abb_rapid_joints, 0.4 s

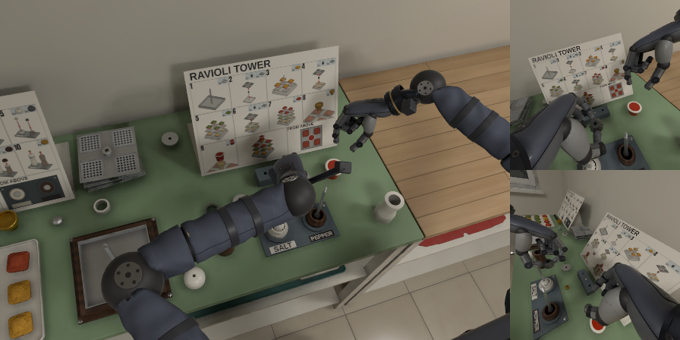R joints 93 50 -89 76 125 -63 -12, 601 -201 207, -29 35 -89, 77 64 0, 16, tips 15 25 124, 15 69 126, 6 43 74, -10 40 66, -21 39 59. L joints 93 23 -90 106 55 -67 100, 544 -63 190, 0 -42 -91, -100 -1 0, 13, tips 18 -27 107, 18 -65 108, 6 -45 64, -10 -42 57, -22 -41 52. Torso joints 704. Base. Camera 158 266 1015, 46 -24 -85, -35 -93 7
T_ROB_R: MoveAbsJ [92.9,49.7,-89.3,75.7,125.0,-62.8,-12.2], vmax, fine, tool0;
T_ROB_R: g_MoveTo 15.7;
T_ROB_R: Set_thumb [14.9,25.4,124.4];
T_ROB_R: Set_index [14.8,68.9,125.7];
T_ROB_R: Set_middle [6.1,43.3,73.8];
T_ROB_R: Set_ring [-9.5,40.2,66.0];
T_ROB_R: Set_little [-21.1,39.2,59.3];
T_ROB_L: MoveAbsJ [92.6,23.2,-90.0,106.3,54.9,-66.8,99.7], vmax, fine, tool0;
T_ROB_L: g_MoveTo 12.8;
T_ROB_L: Set_thumb [17.8,-27.0,106.9];
T_ROB_L: Set_index [17.6,-64.8,108.2];
T_ROB_L: Set_middle [6.3,-44.7,63.8];
T_ROB_L: Set_ring [-9.9,-42.5,57.1];
T_ROB_L: Set_little [-21.6,-40.7,52.3];
Set_torso [704.2];
Set_base [0.0,0.0,0.0];

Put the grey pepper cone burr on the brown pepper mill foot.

T_ROB_R: g_MoveTo 15.0;
T_ROB_R: Set_thumb [14.8,25.5,124.4];
T_ROB_R: Set_index [14.6,68.4,125.6];
T_ROB_R: Set_middle [5.9,43.1,73.6];
T_ROB_R: Set_ring [-9.6,40.2,66.1];
T_ROB_R: Set_little [-21.0,39.1,59.3];
T_ROB_L: MoveAbsJ [91.6,19.6,-89.6,107.5,54.0,-67.3,100.7], vmax, fine, tool0;
T_ROB_L: g_MoveTo 0.0;
T_ROB_L: Set_thumb [17.4,-29.4,105.2];
T_ROB_L: Set_index [18.0,-60.1,106.2];
T_ROB_L: Set_middle [6.3,-44.7,63.9];
T_ROB_L: Set_ring [-10.0,-42.7,56.9];
T_ROB_L: Set_little [-21.3,-40.7,52.3];
